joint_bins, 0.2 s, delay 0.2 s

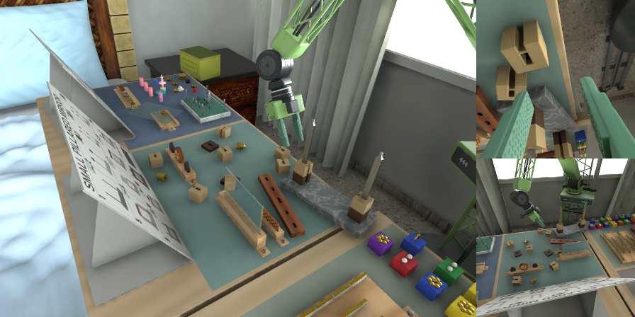R joints 16 42 108 24 56 -156, 727 -107 65, -28 43 -86, -85 -53 1, 49. Torso joints 573. Base. Camera 957 686 585, -6 -80 -59, -100 4 4

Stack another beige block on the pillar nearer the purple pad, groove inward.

130 131 122 126 131 128 119 128 128 128 128
